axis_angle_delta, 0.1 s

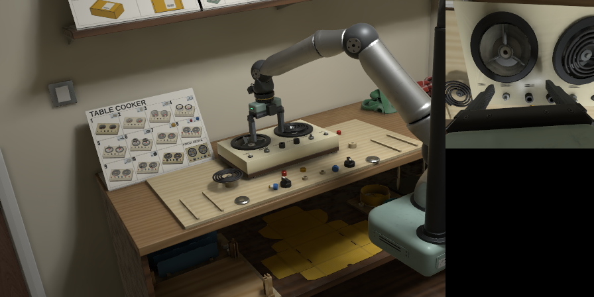R 563 253 129, 1 -1 -100, 10 -100 1, 110. Base. Camera -777 1033 690, 85 -38 -36, -45 -89 -11

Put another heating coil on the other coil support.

position: -2.1 4.6 -0.2; rotation: 0.00 0.00 -1.00 8.5
base: 0.0 0.0 0.0
